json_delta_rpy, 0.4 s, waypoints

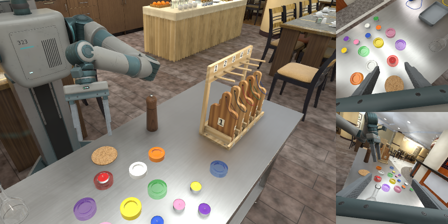R 611 -401 221, 42 89 -16, 89 -37 27, 128. L 632 -72 169, 42 -24 -88, -50 -86 -1, 80. Camera 1165 -312 634, -55 61 -57, 73 68 2

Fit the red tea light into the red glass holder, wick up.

{"done": true}
